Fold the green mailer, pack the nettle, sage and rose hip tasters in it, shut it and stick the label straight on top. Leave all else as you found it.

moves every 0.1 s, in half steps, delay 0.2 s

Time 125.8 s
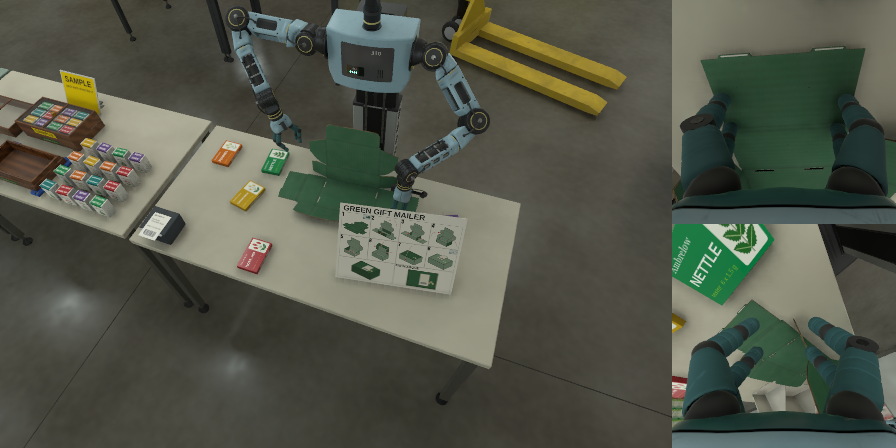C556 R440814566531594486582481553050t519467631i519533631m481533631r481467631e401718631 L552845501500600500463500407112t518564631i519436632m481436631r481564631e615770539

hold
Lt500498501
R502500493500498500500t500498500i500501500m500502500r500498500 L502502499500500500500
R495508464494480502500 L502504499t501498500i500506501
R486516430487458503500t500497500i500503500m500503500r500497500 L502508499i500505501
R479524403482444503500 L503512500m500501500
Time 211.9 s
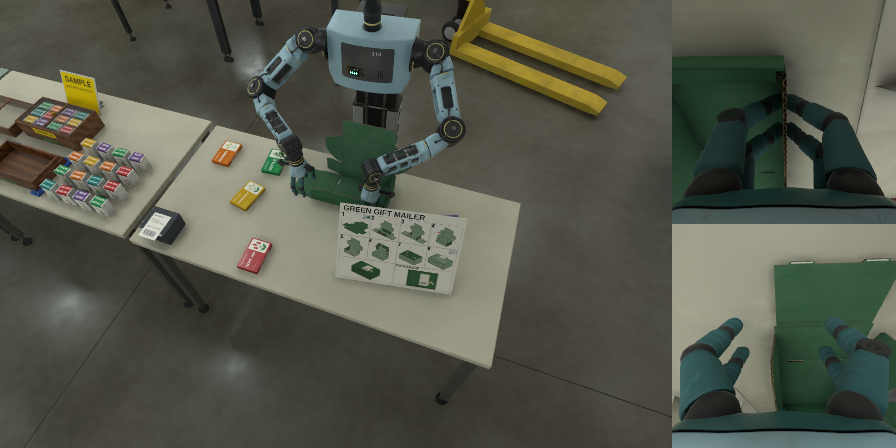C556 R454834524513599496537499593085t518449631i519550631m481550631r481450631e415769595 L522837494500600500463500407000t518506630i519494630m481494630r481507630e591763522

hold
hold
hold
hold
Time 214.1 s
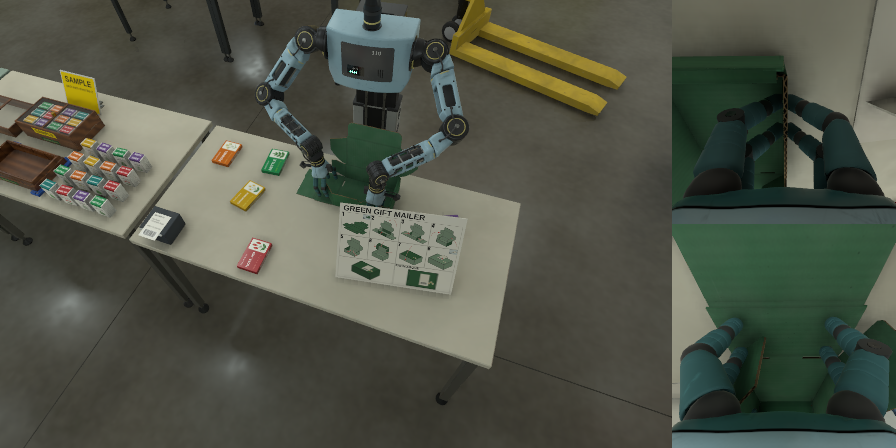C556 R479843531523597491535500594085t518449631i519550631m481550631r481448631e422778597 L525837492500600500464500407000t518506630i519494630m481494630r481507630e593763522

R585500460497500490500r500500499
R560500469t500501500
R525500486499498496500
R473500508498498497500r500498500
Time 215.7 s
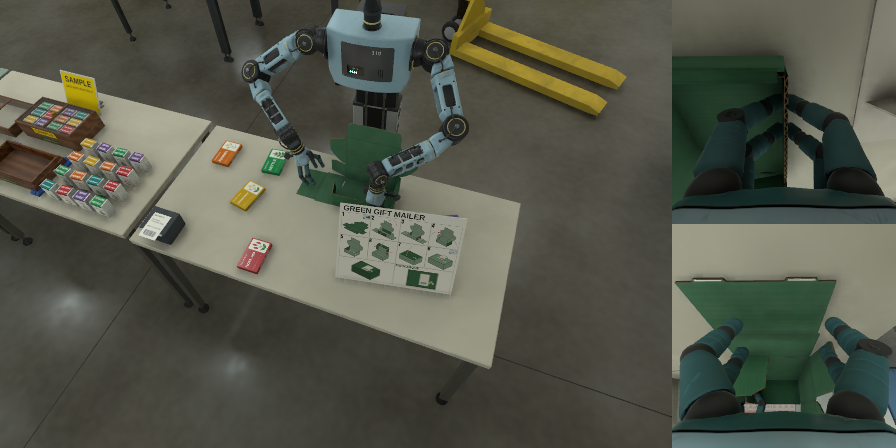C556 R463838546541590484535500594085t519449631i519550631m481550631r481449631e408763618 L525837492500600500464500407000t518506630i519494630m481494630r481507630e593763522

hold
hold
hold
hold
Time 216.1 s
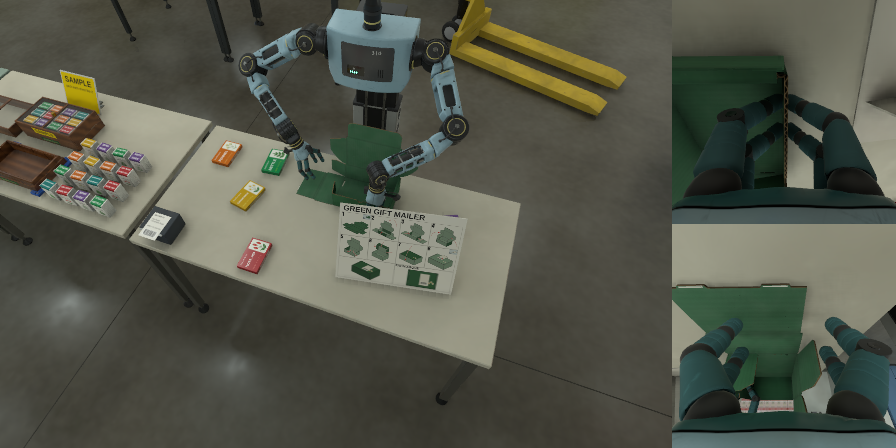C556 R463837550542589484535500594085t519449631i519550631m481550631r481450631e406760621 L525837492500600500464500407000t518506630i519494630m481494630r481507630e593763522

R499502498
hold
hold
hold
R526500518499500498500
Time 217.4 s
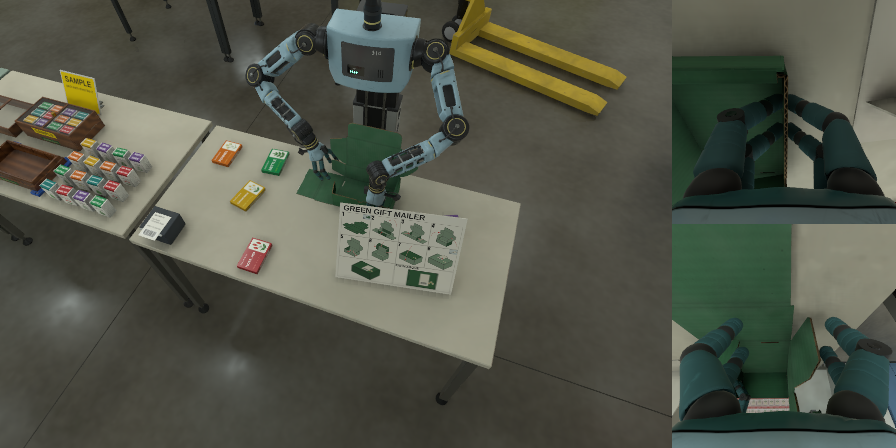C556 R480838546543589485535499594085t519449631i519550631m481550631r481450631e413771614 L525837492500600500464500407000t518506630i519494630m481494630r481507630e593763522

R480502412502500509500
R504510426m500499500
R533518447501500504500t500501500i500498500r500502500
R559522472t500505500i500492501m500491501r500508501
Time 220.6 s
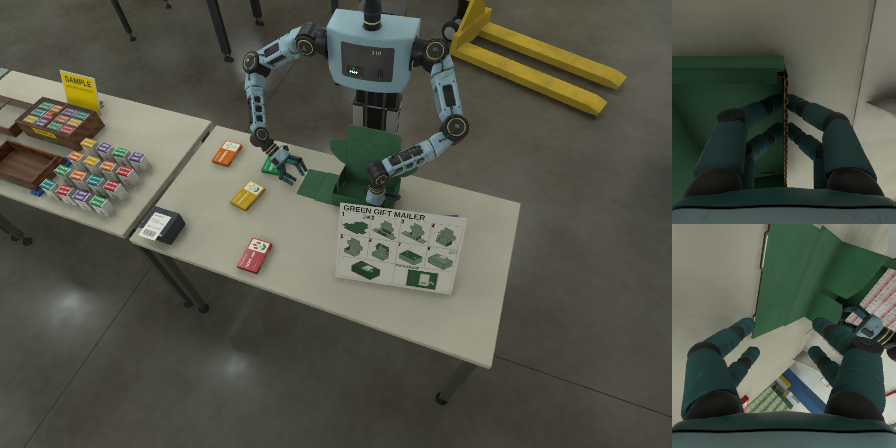C556 R445834537566559454567426502057t519463631i519537631m481536631r481463631e409763627 L526837492500600500464500407000t518506630i519494630m481494630r481507630e593763522

R466524498521554449500t500505500i500495500m500495500r500505500
R478518497513538465500t500505500i500495500m500495500r500505500
R490510497t500505500i500495500m500495500r500505500
R499504498502506496500t500505500i500495500m500495500r500505500
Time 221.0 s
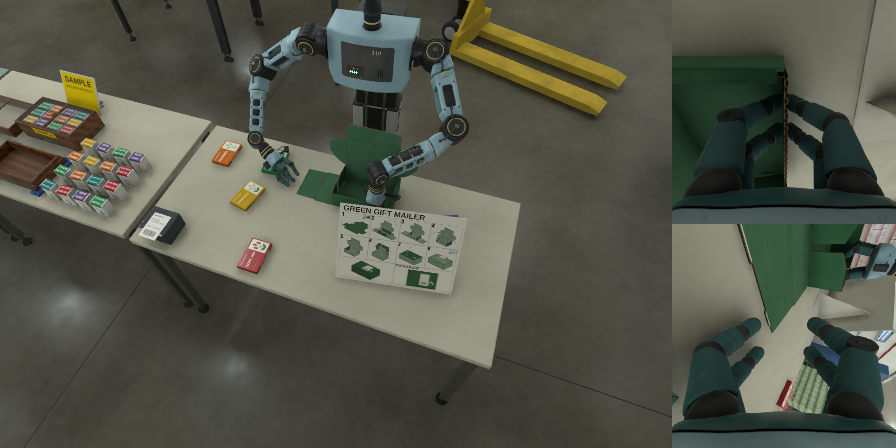C556 R439838536565544438535410473046t519470631i519531631m481531631r481469631e413769631 L526837492500600500464500407000t518506630i519494630m481494630r481507630e593763522

Rt500505500i500495500m500495500r500505500
Rt500505500i500495500m500495500r500506500
Rt500505500i500495500m500495500r500506500
Rt500505500i500495500m500495500r500506500
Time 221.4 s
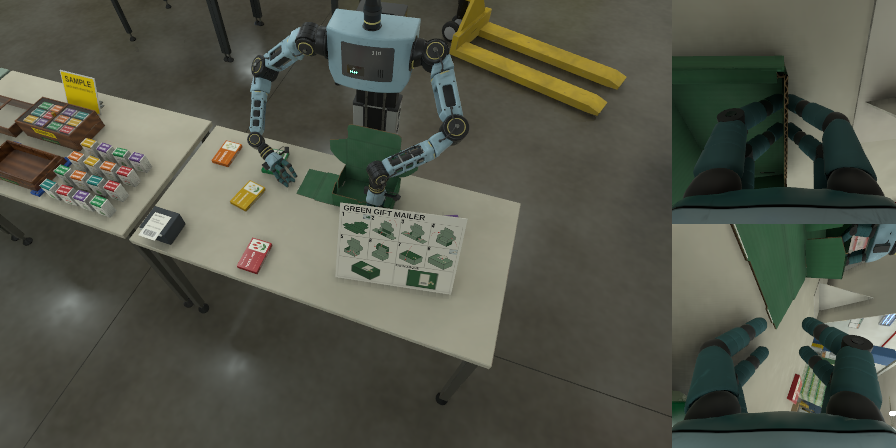C556 R438839536564542436529409470034t519476631i519526631m481525631r481475631e415770632 L526837492500600500464500407000t518506630i519494630m481494630r481507630e593763522

Rt500505500i500495500m500495500r500506500
Rt500505500i500495500m500495500r500506500
Rt500505500i500495500m500495500r500506500
Rt500505500i500495500m500495500r500506500
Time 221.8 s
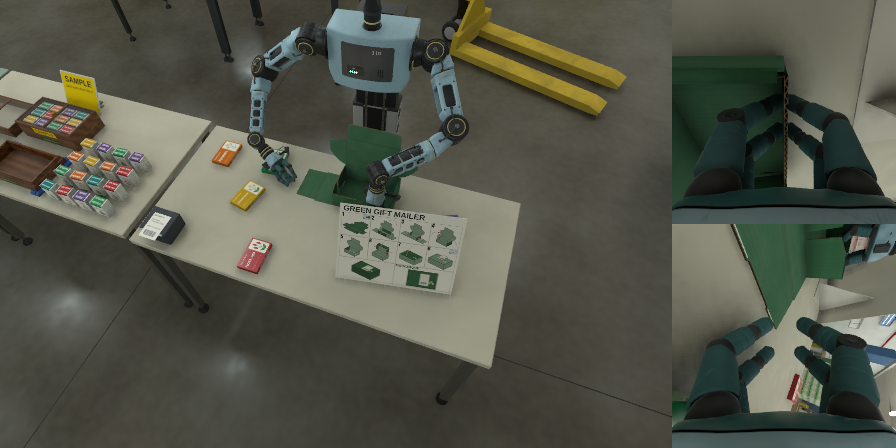C556 R438839536564542436530409470022t519482631i519520631m481519631r481482631e415770632 L526837492500600500464500407000t518506630i519494630m481494630r481507630e593763522

Rt500505500i500495500m500495500r500506500
Rt500505500i500495500m500495500r500506500
Rt500505500i500495500m500495500r500506500
Rt500505500i500495500m500495500r500506500
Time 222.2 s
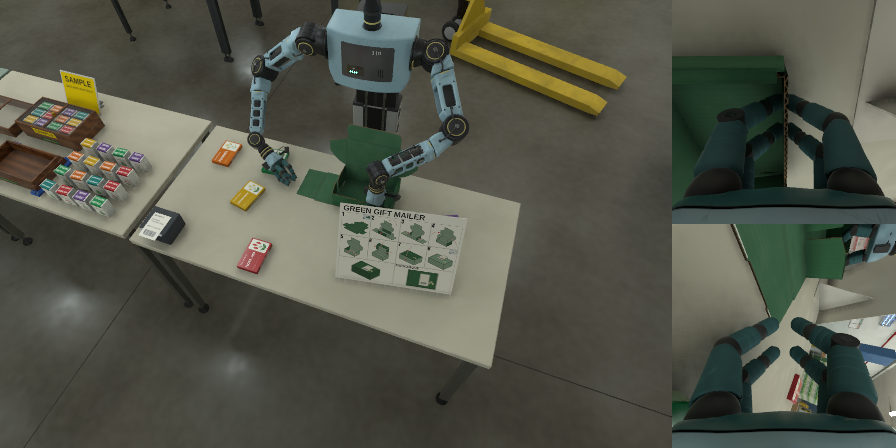C556 R438839536564542436530409470010t519488631i519514631m481514631r481488631e415770632 L526837492500600500464500407000t518506630i519494630m481494630r481507630e593763522

Rt500505500i500495500m500495500r500505500 L504516502501500502500
Rt500504500i500495500m500495500 L507512502503500508500
Ri500495500m500495500 L510506500507500515500
Rt500507497i500489495m500489495r500512495 L514500499507500520500
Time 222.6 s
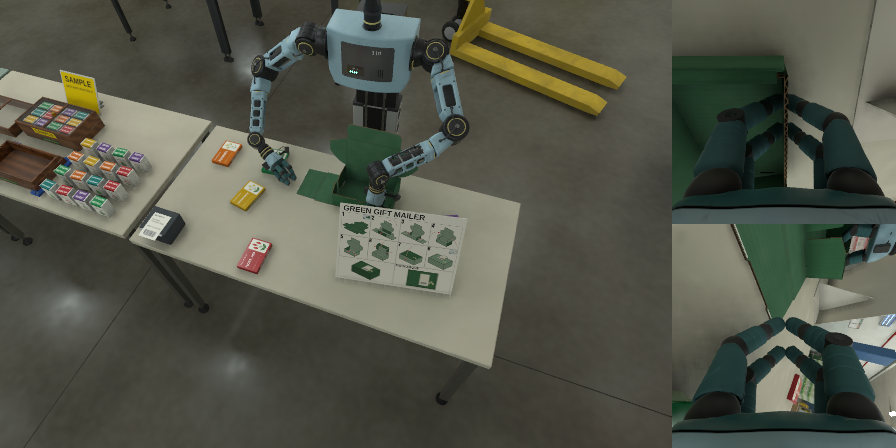C556 R438839536564542436530409470000t519494631i519509631m481508632r481494632e415770632 L526837492499600500464500407000t518506630i519494630m481494630r481507630e593763522

Rt500508497i500489495m500489495 L518494497509500521500
Rt500504499i500496498m500495498r500505498 L516492498508500524500t500479487i500531477
R507498500t500503499i500496498m500495498r500505498 L516492498509500521500
R528496494t500502499i500496498m500496498r500504498 L510494500505500516500
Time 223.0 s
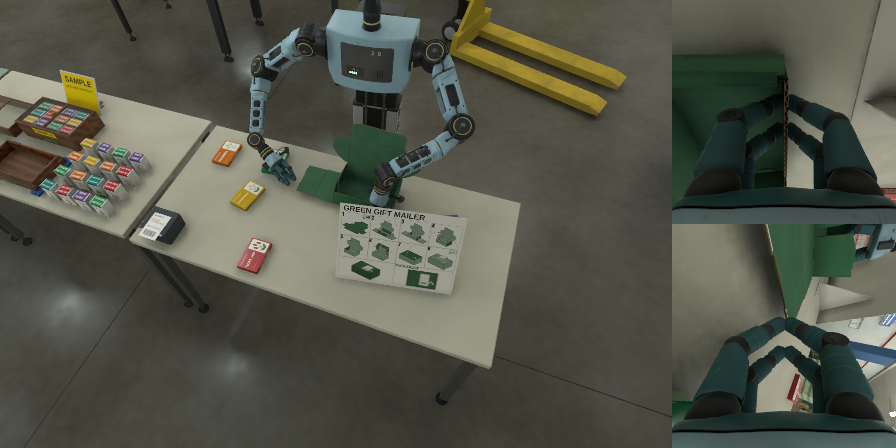C556 R438839536564542436530409470000t519495631i519507631m481507632r481495632e415770632 L527836491489599504464500407000t518506629i519494630m481494630r481507630e598763523

R551494484i500496498m500496498r500504498
R565494480500498500500t500500499i500498499m500498498r500501498 L502500503
R569492478500496500500t500495499i500502499m500503499r500496499 L501502504500500500500
R569490478500492500500t500492500i500506500m500506500r500492500 L496508505498500494500e486496491
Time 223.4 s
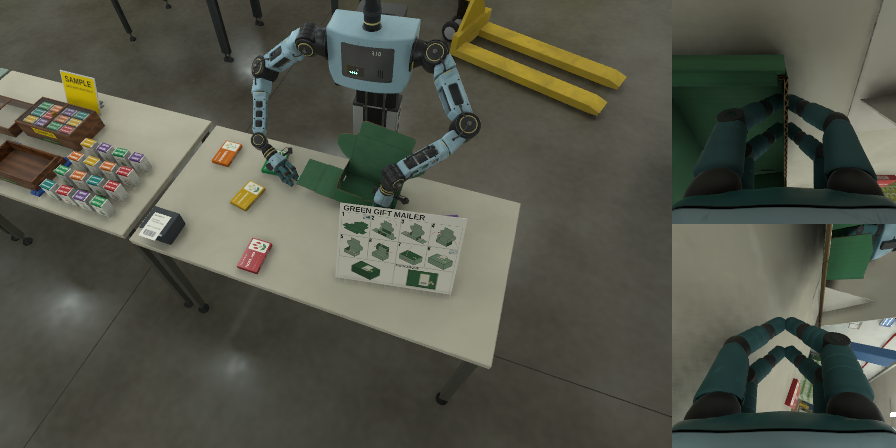C556 R443838534564542436530409470000t519495632i519508631m481507632r481494632e415771632 L528834491481598507464499407000t518506629i519494630m481494630r481507630e603762525

R567486479500490500500t500493500m500506500r500493500 L492514506496500485500
R553478490500484500500t500491500i500511500m500509500r500490500 L489518506494500482500
R539466498500478500500t500494500m500506500r500494500 L489520506494500479500
R533456500500474500500t500484500i500521499m500516500r500484500 L489522506493500480500
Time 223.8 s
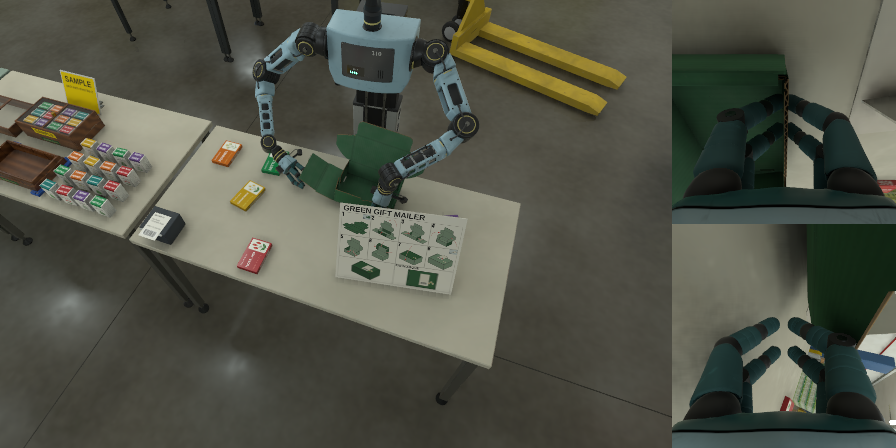C556 R455836530567542439531409471009t519487631i519513631m481513631r481487631e416773629 L528835491487599505464500407000t518506629i519494630m481494630r481507630e601762523

R536450495500472500500t500475500i500534497m500525500r500475500 L490522507494500482500
R546450488500472500500t500477500i500536496m500524500r500476500 L496518508496500488500
R551454481501474502500i500530495 L500516513
R550464479501478502500i500519496e494500456 L501516514
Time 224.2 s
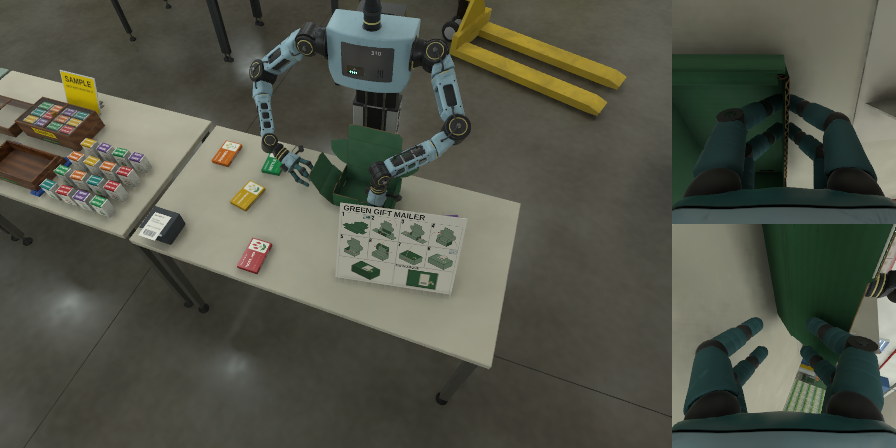C556 R461829530575542450535409476054t519466632i519536630m481532632r481468632e414771625 L526837492499600500464500407000t518506629i519494629m481494630r481507630e595762522

R547474479501480502500i500510498 L502516516
R542482483500482503500i500503500 L502516516
R542486483501484504500i500498502
R542488483501486504500i500494503
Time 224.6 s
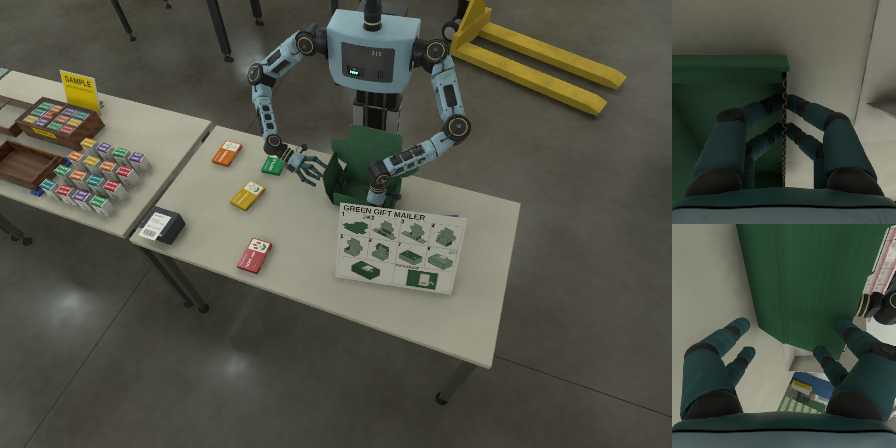C556 R470823526581543461539410481085t519457631i519558627m481543631r481457632e413771619 L526837493499600500464499407000t518507629i519494629m481495630r481507630e595762522

R544492482503488508500i500492503
R551492481508492517500i500490503
R557494479513496530500i500490502
R560498479516498543500i500491502
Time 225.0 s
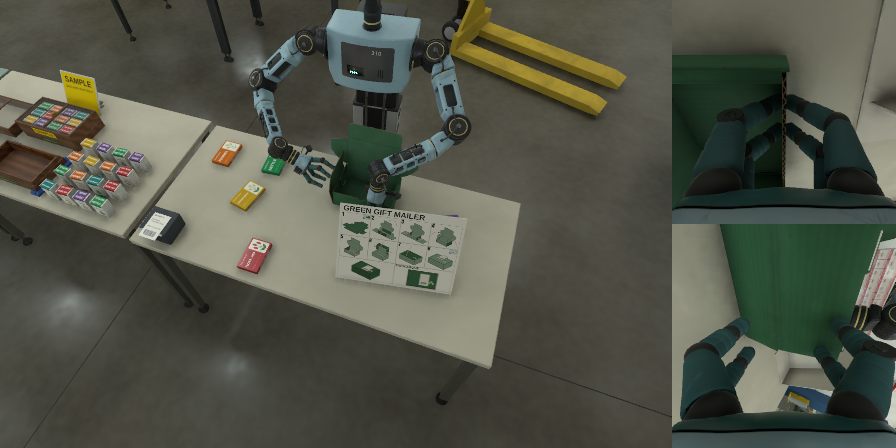C556 R477821523583547468544412483080t519457631i519553629m481543631r481457631e414772612 L526837493499600500464499407000t518506629i519494629m481495630r481507630e595762522

R557506479519500554500i500493501
R551514481519500558500i500497500
R542522483521500560500
R532528486522500561500
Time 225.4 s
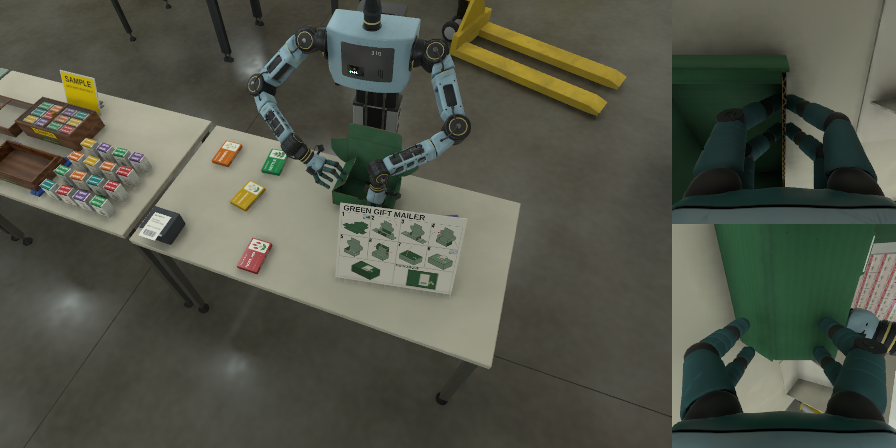C556 R487822520568569475565428476070t519457631i519543631m481542631r481457631e414771602 L526837494499600500464500407000t518506629i519494629m481494630r481507630e595762522

R524530489521502557500
R515520493514502542500
hold
Ri500501500
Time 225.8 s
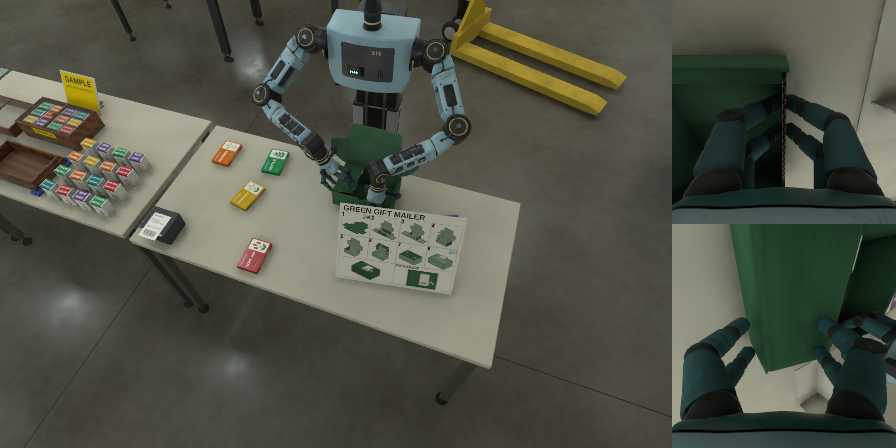C556 R492827518540590485585457469070t519457631i519542631m481543631r481457631e421771586 L526837494499600500464500407000t518506629i519494629m481494630r481507630e595762522

hold
hold
R504506502507500515500i500499500
R509512506512500529500t500506500i500491500m500491500r500508500 L503516500
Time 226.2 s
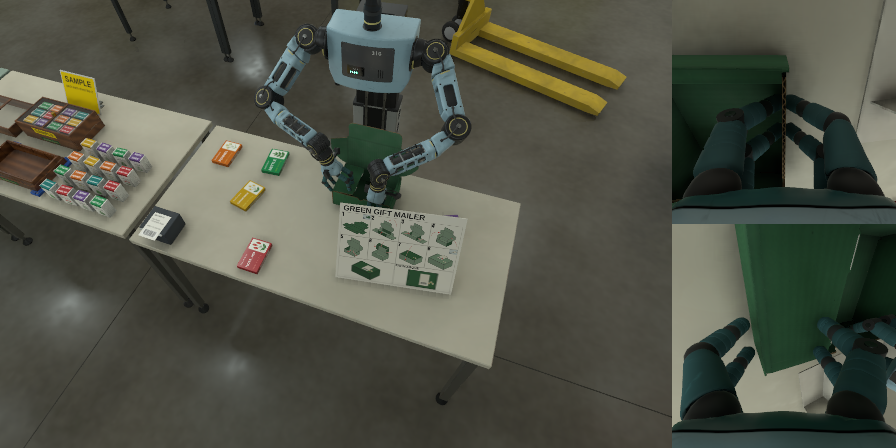C556 R492828518535593487587463467070t519457631i519543631m481543631r481457631e423771583 L526837494499600500464500407000t518506629i519494629m481494630r481507630e595762522

R510516507515502539500t500514499i500477498m500478498r500521498
R510520507516502543500t500517498i500473496m500474496r500526496 L502514499
R506524505516500543500t500522495i500467490m500467490r500533490
R508528504516500541500t500500501i500502501m500501501r500501500
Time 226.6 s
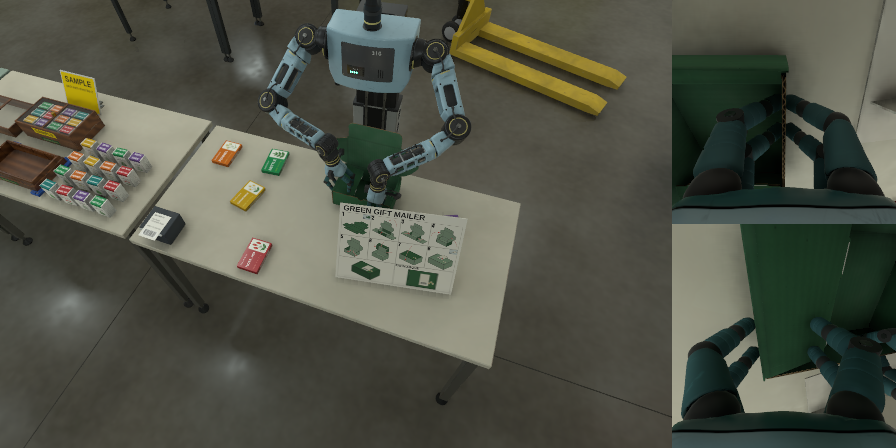C556 R493830519519598493591480465049t519466631i519531631m481532631r481466631e427771577 L526837494499600500464500407000t518506629i519494629m481494630r481506630e595762522

R507530502513500533500i500514503m500514503r500496501
R506532501509500526500t500496502i500518504r500496502
R498528501506500518500i500513502m500513502
R492524503505500514500t500505500i500504501m500504501r500504500
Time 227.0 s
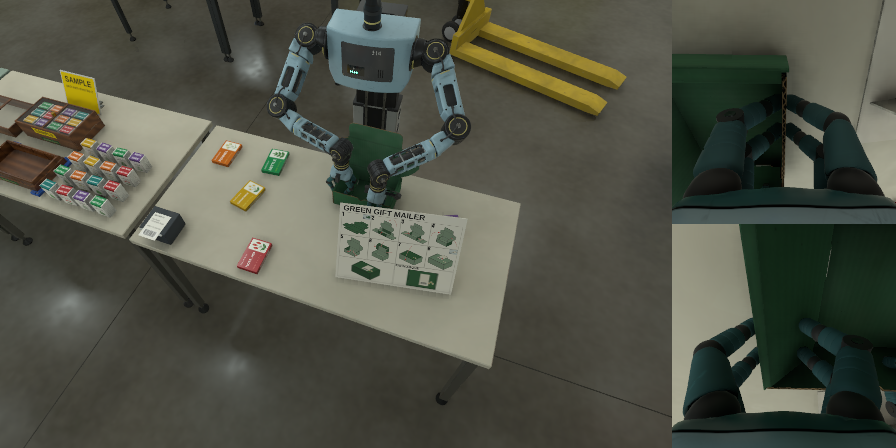C556 R493835520496600502593504464042t519469631i519527630m481527630r481469631e437771569 L526837493499600500463500407000t518506629i519494629m481494630r481506630e595762522

R492522503t500506498i500489498m500489498r500509498
R492520503502500506500i500487498m500487498
R492518503501500504500t500504499i500487498m500487498r500507499
R492514503t500504500i500490499m500490499r500506499
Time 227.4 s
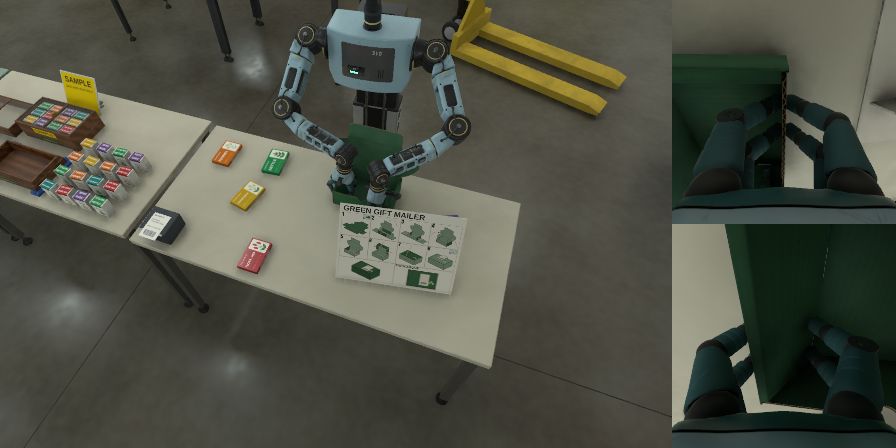C556 R492839520489599505593512464041t519473630i519530631m481530631r481473631e441772567 L526837493499600500463500407000t518506629i519494629m481494630r481506630e595762522

R492512503t500505500i500491499m500491499r500507499
R492512503t500506499i500490498m500490498r500508498e496496498
Rt500506499i500489497m500489497r500510498
Rt500506499i500488497m500488497r500511498
